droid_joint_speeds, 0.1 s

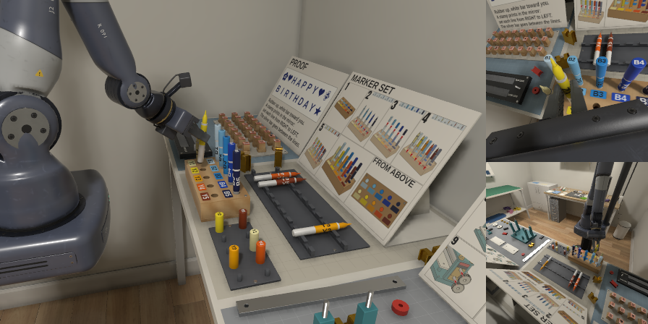R joints -27 23 137 2 -31 2, 397 172 140, 70 35 -62, 42 -91 -3, 14. Torso joints 501. Base. Camera 247 -653 441, 27 87 -41, 96 -29 2

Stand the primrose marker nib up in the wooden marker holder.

[0.00, 0.48, 0.18, -0.06, -1.05, -0.16, 1.00, 0.000, 0.000, 0.000, 0.00]
